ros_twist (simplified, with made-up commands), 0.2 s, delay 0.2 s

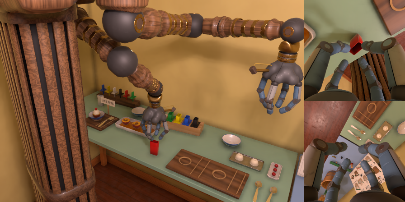R 554 -549 470, 0 0 -100, 100 9 0, 55, tips 0 -37 179, 27 0 179, 0 37 179, -27 0 179. L 407 -14 124, -1 0 -100, 42 -91 0, 56, tips 0 37 179, 27 0 179, 0 -38 179, -27 0 179. Base. Camera -351 -918 898, 57 70 -43, 78 -63 1

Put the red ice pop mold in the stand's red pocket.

right_twist: {linear: {x: 0.000, y: 0.000, z: 0.000}, angular: {x: 0.00, y: 0.00, z: 0.00}}
right_gripper: {position: 0.055}
right_thumb: {thumb_x: 0.000, thumb_y: 0.000, thumb_z: 0.000}
right_index: {index_x: 0.000, index_y: 0.000, index_z: 0.000}
right_middle: {middle_x: 0.000, middle_y: 0.000, middle_z: 0.000}
right_ring: {ring_x: 0.000, ring_y: 0.000, ring_z: 0.000}
left_twist: {linear: {x: -0.002, y: 0.000, z: -0.004}, angular: {x: 0.00, y: 0.00, z: 0.00}}
left_gripper: {position: 0.056}
left_thumb: {thumb_x: 0.000, thumb_y: 0.000, thumb_z: 0.000}
left_index: {index_x: 0.000, index_y: 0.000, index_z: 0.000}
left_middle: {middle_x: 0.000, middle_y: 0.000, middle_z: 0.000}
left_ring: {ring_x: 0.000, ring_y: 0.000, ring_z: 0.000}
cmd_vel: {linear: {x: 0.000, y: 0.000}, angular: {z: 0.00}}
